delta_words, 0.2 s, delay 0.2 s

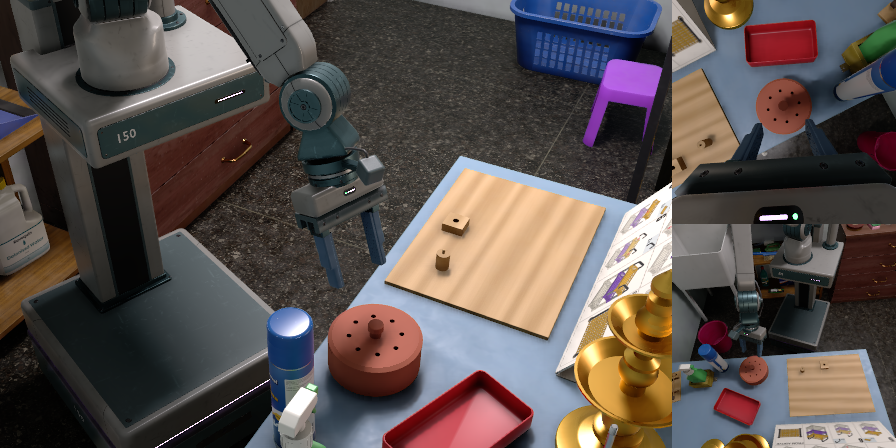R 28 691 790, 23 93 -28, -77 0 -64, 60. Camera 1539, 0 62 78, 100 0 0

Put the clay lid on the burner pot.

R left 31 up 29 away 37 tipaway 0
